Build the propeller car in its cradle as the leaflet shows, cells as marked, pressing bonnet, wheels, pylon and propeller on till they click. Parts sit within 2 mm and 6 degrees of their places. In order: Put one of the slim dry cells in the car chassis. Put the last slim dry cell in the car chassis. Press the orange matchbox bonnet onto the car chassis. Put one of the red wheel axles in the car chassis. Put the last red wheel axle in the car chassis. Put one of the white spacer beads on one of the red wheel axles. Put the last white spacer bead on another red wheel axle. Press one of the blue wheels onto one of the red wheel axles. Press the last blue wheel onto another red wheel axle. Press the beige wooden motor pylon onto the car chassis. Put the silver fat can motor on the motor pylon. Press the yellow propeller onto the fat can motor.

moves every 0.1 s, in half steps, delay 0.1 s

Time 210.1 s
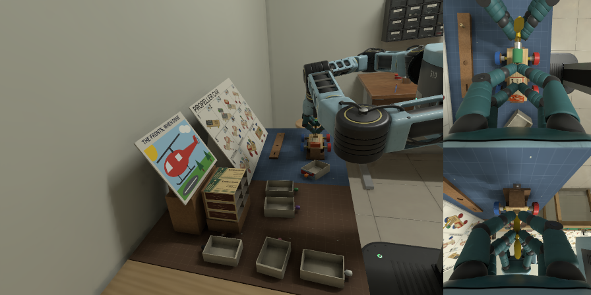C525 R576589488478567429596501471003t519490631i519509631m481510631r481490631e660552553 L569586467513591540595500468000t518506630i519493630m481495630r481508631e559553370

R498498488 Li500504499
hold
hold
hold
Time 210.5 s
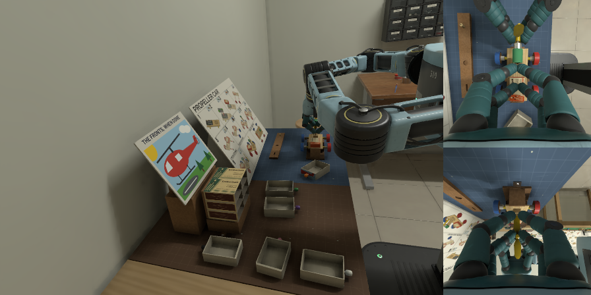C525 R576589486478567429596501471003t519490631i519509631m481510631r481490631e659552553 L569586467513591540595500468000t518506630i519493630m481495630r481508631e559553370

Rt500494500i500506500m500501498r500498499 Lr500497498
Rt500492500i500509500m500505498r500494499
Rt500493500m500507499r500493499
Rm500507500r500494500 Lr500497499
Rm500505501
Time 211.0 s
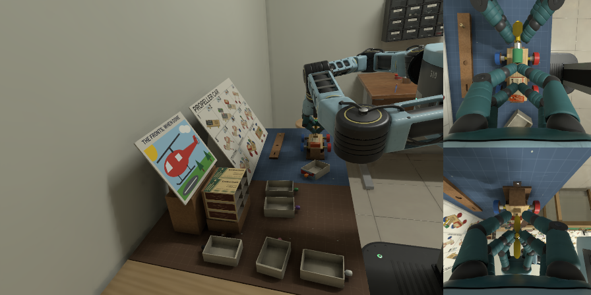C525 R576589486478567429596501471017t519483631i519516631m481513630r481486630e659552553 L569586467513591540595500468000t518506630i519493631m481495630r481508630e559553370

Rr500498501
Rm500501501
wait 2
R504498504
R506496510
R508496514
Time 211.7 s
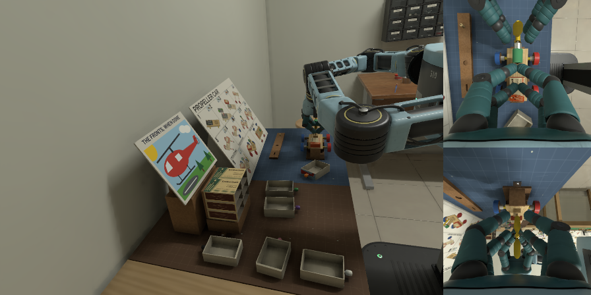C525 R576589486478567429596501471020t519482631i519518631m481518631r481482631e659552553 L569586467513591540595500468000t518506630i519493631m481495630r481509630e559553370

R506496514
R506496510
hold
hold
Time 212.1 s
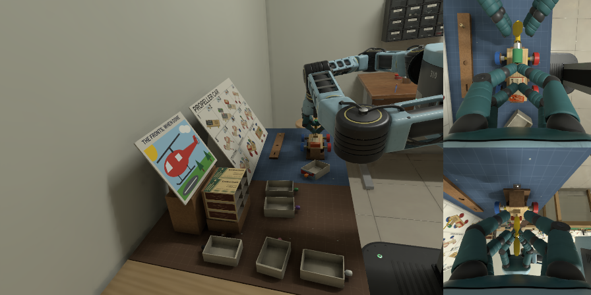C525 R577588489478567429596501471020t519482631i519518631m481518631r481482631e661552553 L569586467513591540595500468000t518506630i519493631m481495630r481509630e559553370

Rt500505500i500495500m500496500r500505500
hold
Rt500505500i500495500m500496500r500505500
Rt500505500i500495500m500496500r500505500
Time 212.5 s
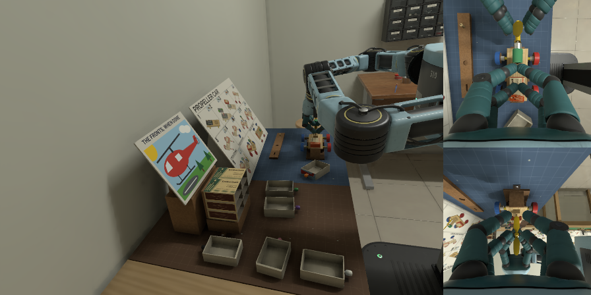C525 R577588489478567429596501471013t519486631i519515631m481516631r481485631e662552553 L569586467513591540595500468000t518506630i519493631m481495630r481509630e559553370

Rt500505500i500495500m500496500r500505500 Li500503499
Rt500505500i500495500m500496500r500505500
Rt500505500i500495500m500496500r500505500
Rt500504500i500495500m500496500r500505500
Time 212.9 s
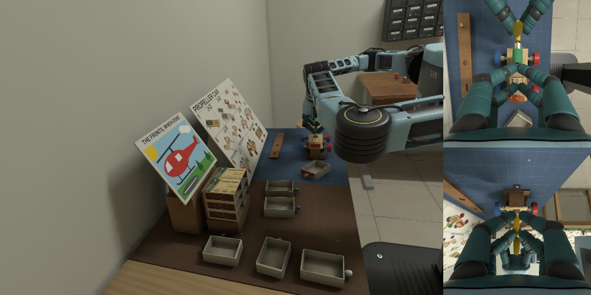C525 R577588489478567429596501471002t519492631i519509631m481511631r481490631e662552553 L569586467513591540595500468000t518506630i519493631m481495630r481509630e559553370

R500500496t500503500i500496500m500496500r500504500
R498500492m500495501
R498500486t500504498i500494497m500497498r500504498 Lm500504499
R495498484t500505498i500493497m500496498r500506498 L502500500r500496499
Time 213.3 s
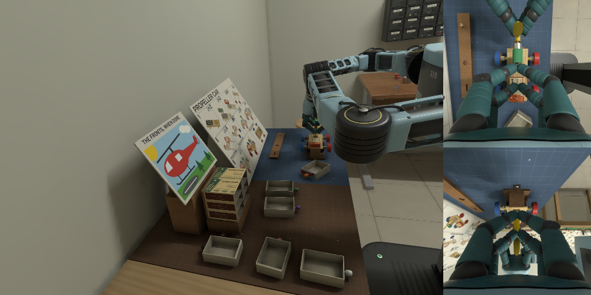C525 R577588489478567429596501471000t519494632i519507632m481508632r481494632e661552553 L569586467513591540595500468000t518506630i519493631m481495630r481509630e559553370

R497498484 L504500504
R497498484t500505498i500492497m500495498r500506497 L504498506t500496499i500507497m500507497r500493498
R497498484r500505498 L506498508t500490496i500515493m500514493r500485493
R497500484i500493497r500504498 Lt500485493i500522488m500521487r500478488
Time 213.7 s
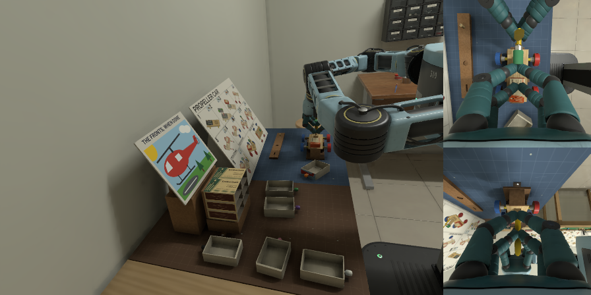C525 R576588487478567429596500471000t519495632i519507632m481507631r481496631e660552553 L569586467513591540595500468000t518506630i519494630m481496631r481508631e559553371

Rm500496498 L504500508m500521487
Rr500502499
Rt500504498i500494497m500496498 Lt501485493m500521488
Rm500497498r500502499 Li500522488
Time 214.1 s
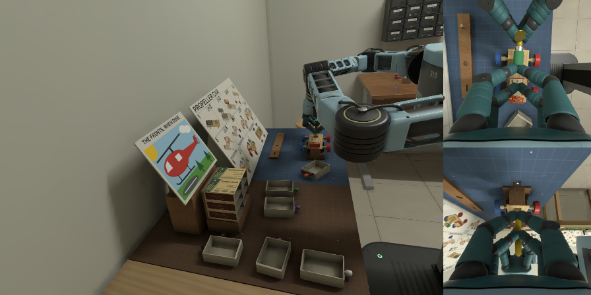C525 R576588487478567429596500471000t519495632i519507632m481508631r481497630e660552553 L569586467513591540595500469000t517505630i519495630m481497630r481507630e559553371

Rr500502499
hold
Rt500503498i500494497m500496499r500502499 Lt501484493
R500498490 L506500504t501487495i500518491m500517491r500483492
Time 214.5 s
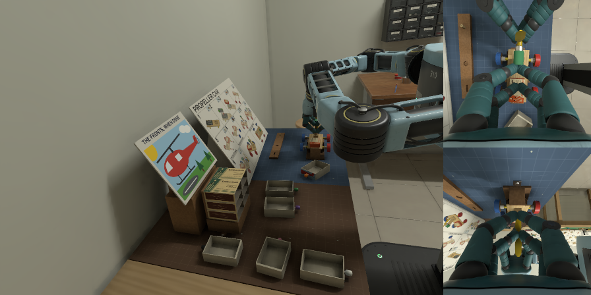C525 R576588487478567429596500471000t519495631i519507632m481509630r481496629e660552553 L569586467513591540595500469000t517505630i519495630m481497630r481507630e559553371

R502498494i500495497 L504500500t501490496i500515493m500514493r500486494
R502500498 L502500496t501492497i500513495m500511495r500489496
R504500502 L500500494t501493497i500511496m500510496r500490496
R504500504500500500500t500501499i500497498m500498499r500501500 L500500494t501494497i500510496m500509496r500492496
